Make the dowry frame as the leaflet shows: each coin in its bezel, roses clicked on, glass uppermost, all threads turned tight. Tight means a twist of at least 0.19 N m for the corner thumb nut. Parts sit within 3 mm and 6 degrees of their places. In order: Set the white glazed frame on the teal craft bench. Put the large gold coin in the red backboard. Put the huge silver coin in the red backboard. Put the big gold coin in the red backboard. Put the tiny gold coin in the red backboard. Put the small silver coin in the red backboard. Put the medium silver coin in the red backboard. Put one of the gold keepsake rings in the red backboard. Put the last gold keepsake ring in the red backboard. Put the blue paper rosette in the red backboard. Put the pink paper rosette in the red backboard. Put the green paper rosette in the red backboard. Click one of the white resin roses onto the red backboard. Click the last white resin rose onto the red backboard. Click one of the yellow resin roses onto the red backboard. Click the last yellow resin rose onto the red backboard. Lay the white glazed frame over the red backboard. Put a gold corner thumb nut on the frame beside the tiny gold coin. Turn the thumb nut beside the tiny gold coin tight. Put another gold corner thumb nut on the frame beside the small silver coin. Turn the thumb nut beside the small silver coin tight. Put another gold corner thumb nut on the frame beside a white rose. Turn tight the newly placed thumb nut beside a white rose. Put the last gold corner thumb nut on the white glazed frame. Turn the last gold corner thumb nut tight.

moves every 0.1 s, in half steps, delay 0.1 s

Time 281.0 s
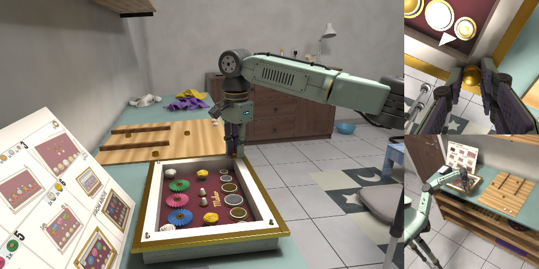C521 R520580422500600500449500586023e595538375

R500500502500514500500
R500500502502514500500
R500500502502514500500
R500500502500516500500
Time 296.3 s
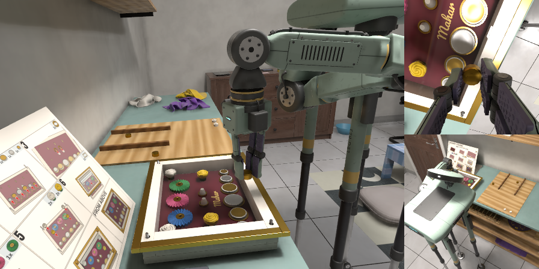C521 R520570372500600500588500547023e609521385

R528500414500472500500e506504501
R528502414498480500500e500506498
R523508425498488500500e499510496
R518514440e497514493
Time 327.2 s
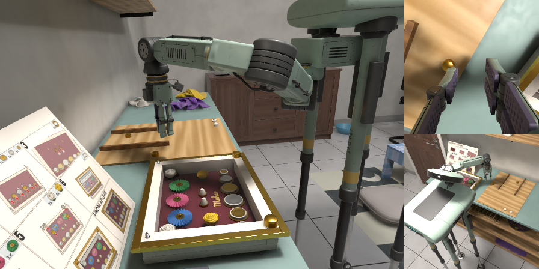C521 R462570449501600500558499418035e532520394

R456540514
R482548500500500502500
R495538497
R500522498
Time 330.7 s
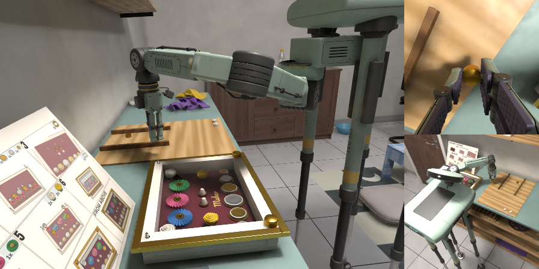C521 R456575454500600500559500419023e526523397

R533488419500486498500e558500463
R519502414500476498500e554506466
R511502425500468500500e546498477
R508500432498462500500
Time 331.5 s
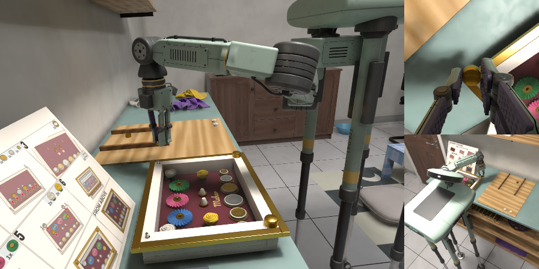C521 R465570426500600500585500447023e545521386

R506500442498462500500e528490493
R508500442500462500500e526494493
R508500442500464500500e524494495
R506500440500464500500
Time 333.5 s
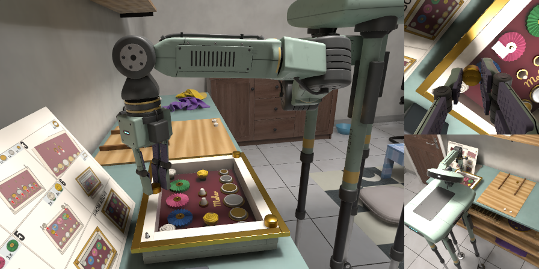C521 R472570363501600500564499577023e559519383

R508502420500472502500e483504503
R509506424498482500500
R506512438498492500500
R504518462
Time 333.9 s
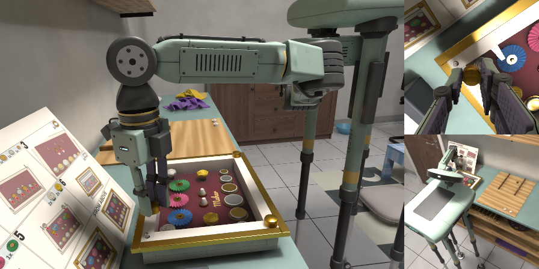C521 R474571347500600501547499588023e555521383

R502520482
hold
hold
hold
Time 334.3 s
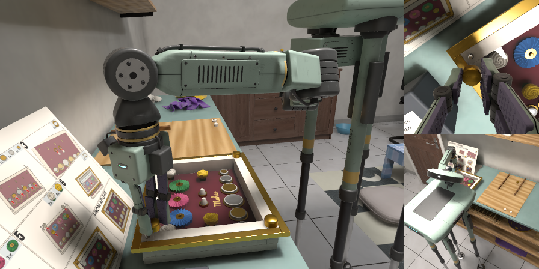C521 R474574341500600500546500589023e554524382

hold
hold
R498500502
hold
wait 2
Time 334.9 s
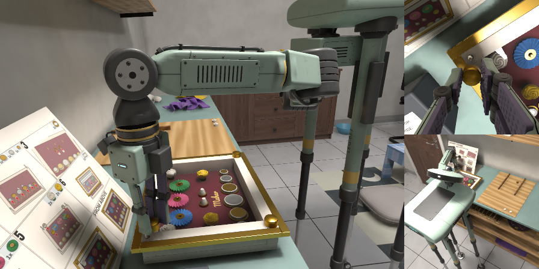C521 R474574341500600500546500589023e554524382

R498500500
R493502503
R491502504
R491504504
R489504502
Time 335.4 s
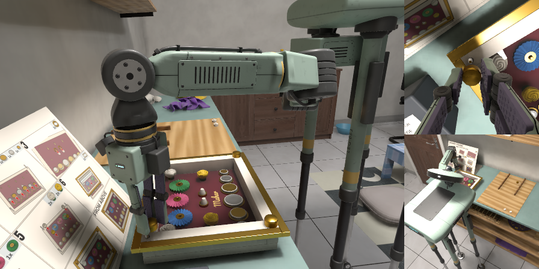C521 R473574342500600500546500589023e553524382

R489504502
R489506504
R493508503
R498510502
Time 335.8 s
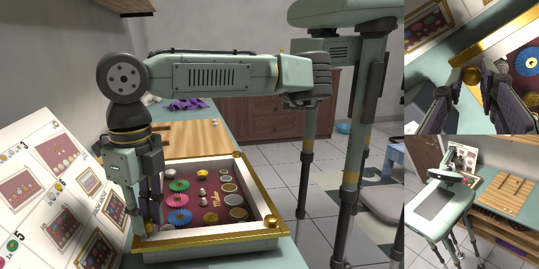C521 R471576343500600500546500589023e551525383

R500510500
R502510500
R502510500
R500508500
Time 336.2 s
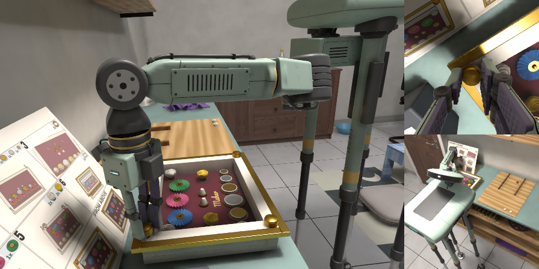C521 R470578343500600500546500589023e551526382

R500508500
R500506500
hold
R500502500
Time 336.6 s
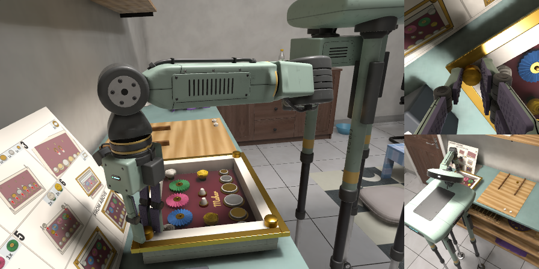C521 R470580343500600500546500589023e551527382

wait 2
R500502500500542500500e500498500
R500502500500586500500
R500502500500602500500
R500502500500604500500e498506498
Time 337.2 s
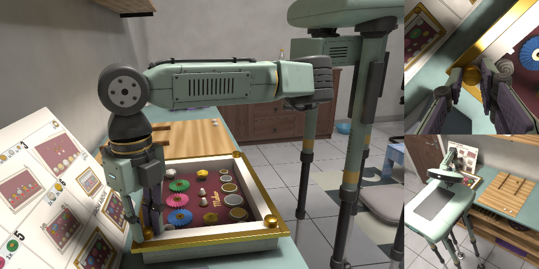C521 R470580343500600500571500571023e551527382

R500502500500602500500
R500502500500604500500
R500502500500604500500e498506498
R500502500500604500500
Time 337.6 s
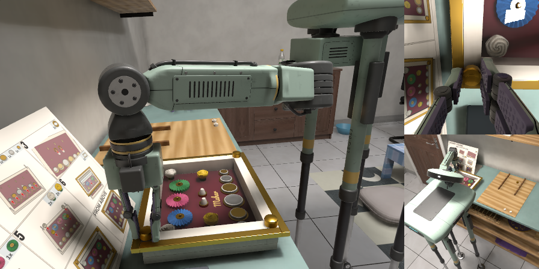C521 R470580343500600500600500501023e551529381

R498502500500602500500
R498500500500604500500e498508498
R498500500500604500500
R498500500500604500500e498502500
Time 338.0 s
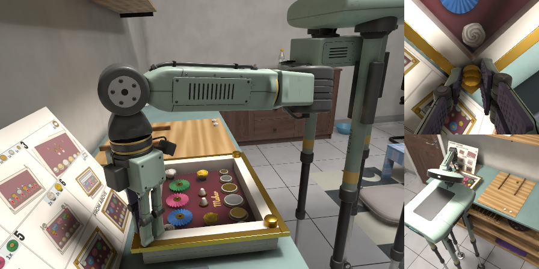C521 R470580343500600500572500430023e551531381

R498500500500602500500
R498500500500604500500
R498500500500606500500e498504500
R498500500500604500500
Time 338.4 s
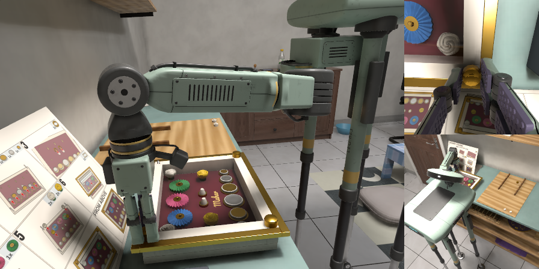C521 R470580343500600500503500400023e551532381

R498500500500604500500e500504500
R498500500500602500500
R498500500500604500500e498504500
R498500500500604500500
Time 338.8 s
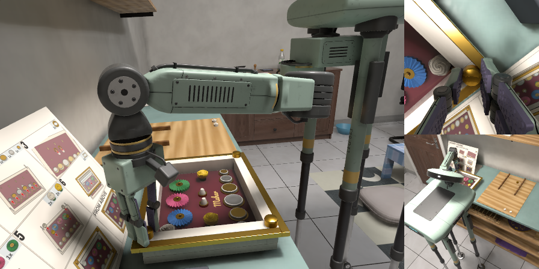C521 R470580343500600500432500427023e551533380

R500500500500604500500e498498500
R500500500500606500500
R500500500500604500500
R500500500500602500500e496502499
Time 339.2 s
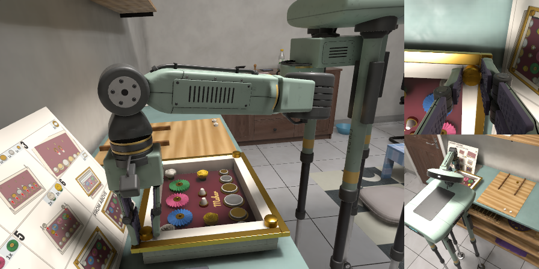C521 R470580343500600500400500496023e551534380

R500500500500602500500
R500500500500598500510
R500500500500562500500
R500500500500522500500
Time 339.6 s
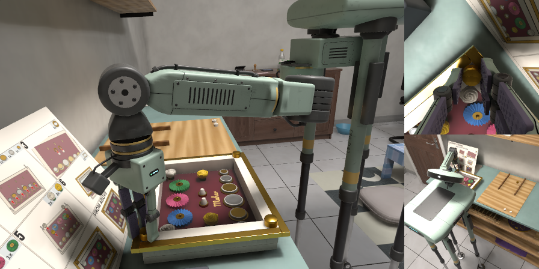C521 R470580343500600500424500565024e551535380

hold
R500500500500492498500
R500500500500456498500e497490504
R500500500500416500500
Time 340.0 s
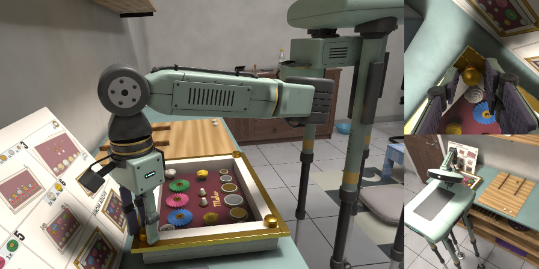C521 R470580343500600500429500571033e551535380

R500498500500398500500
R500500500500394500500e502496500
R500502500500394500500
R500500500500394500500e502496500
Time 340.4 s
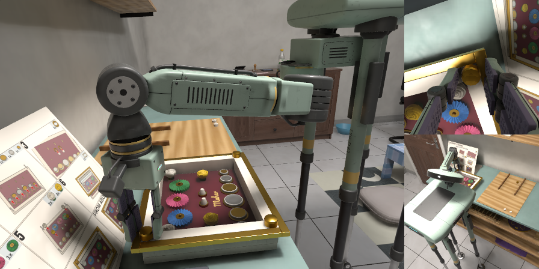C521 R470580343500600500400500510033e551534380

R500500500500394500500
R500500500500394500500e502494500
R500500500500394500500
R500500500500396500500e500490502
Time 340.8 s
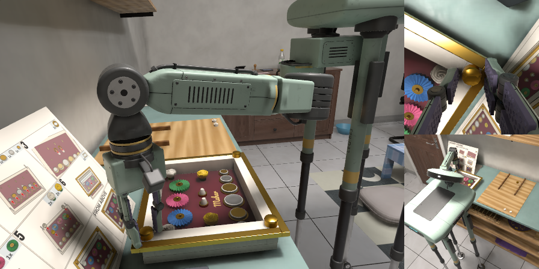C521 R470580343500600500424500435033e551533380

R500500500500396500500
R500498500500396500500
R500500500500396500500e500496500
R500502500500394500500
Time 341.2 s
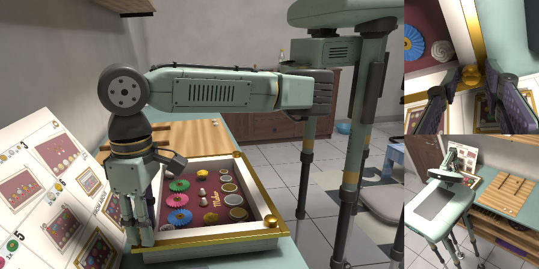C521 R470580343500600500492500400033e551532381

R500500500500394500500e500490502
R500500500500394500500
R500498500500394500500
R500500502500394500500e500492502
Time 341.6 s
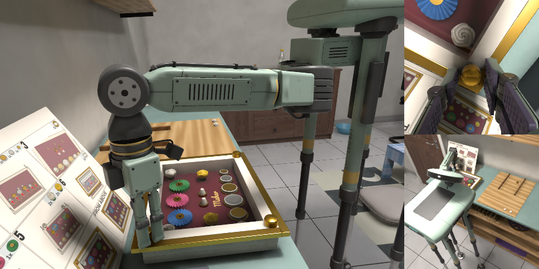C521 R470580343500600500565500424033e551531381

R500500500500394500500
R500500500500394500500e500490502
R500500500500396500500
R500500500500394500500
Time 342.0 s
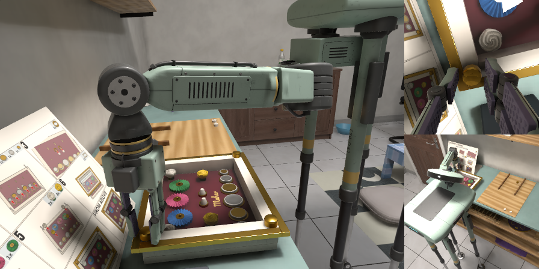C521 R470580343500600500600500493033e551529381

R500500500500396500500e499490504
R500500500500396500500
R500498500500392500500
R500500500500402500500e502490502
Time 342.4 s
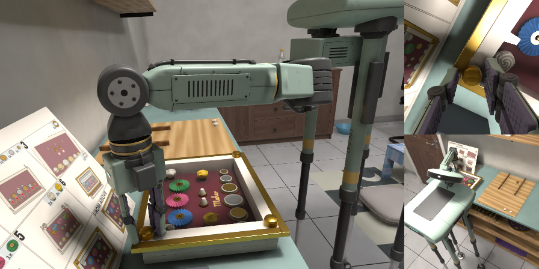C521 R470580343500600500575500567033e551528382

R500502500500438500500
R500500500
hold
R500500498500500500467
